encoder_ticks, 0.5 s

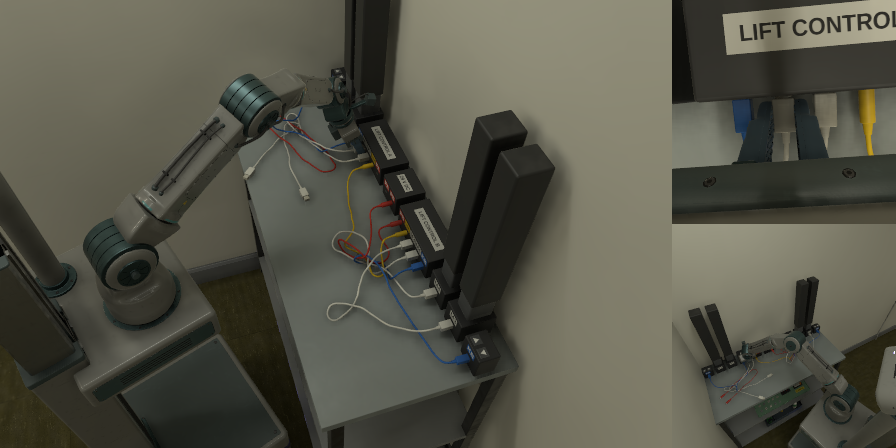R joints -1 55 22 76 -48 40 64, 743 120 38, 36 -12 -92, -32 -95 0, 17. Torso joints 545. Base. Camera -2 -788 1168, 37 50 -78, 81 -59 0
2037,2673,2296,2915,1504,2503,2777,17,545,0,0,2048

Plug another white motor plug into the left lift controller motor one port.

2029,2658,2279,2942,1487,2472,2803,0,545,1,0,2047
